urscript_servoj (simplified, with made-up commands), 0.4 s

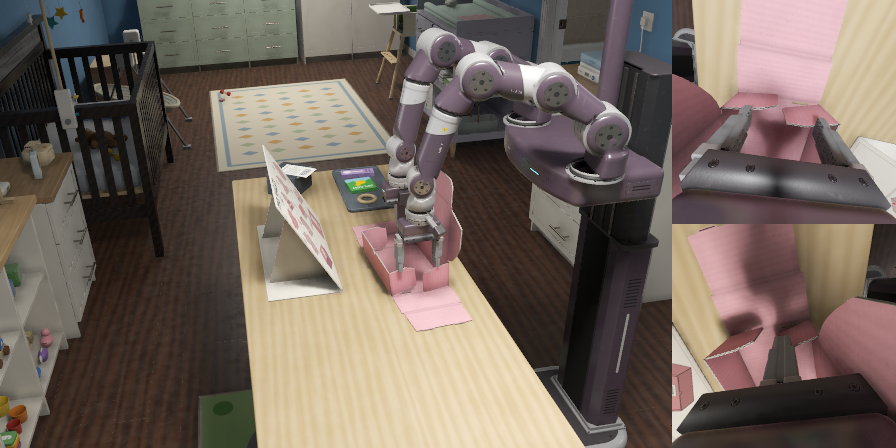R joints -12 60 -2 107 0 15 -81, 446 -110 80, 0 0 -100, -100 -5 0, 0. L joints -10 52 15 94 -1 18 -74, 461 118 85, 2 0 -100, 100 7 2, 86. Torso joints 846. Base. Camera 874 1510 961, -13 -88 -47, -98 17 -4
right: servoj([-0.2025, 1.0544, -0.0322, 1.8605, -0.0042, 0.2624, -1.4133])
right: rq_move(255)
left: servoj([-0.1799, 0.8989, 0.2681, 1.6487, -0.0211, 0.3096, -1.2985])
left: rq_move(22)
set_torso([0.846])
set_base([0.000, 0.000, 0.0000])

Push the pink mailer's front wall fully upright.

right: servoj([-0.2031, 1.0711, -0.0288, 1.8506, -0.0152, 0.2598, -1.4024])
left: servoj([-0.1770, 0.9321, 0.2667, 1.6220, 0.0037, 0.3255, -1.3250])
left: rq_move(46)
set_torso([0.845])
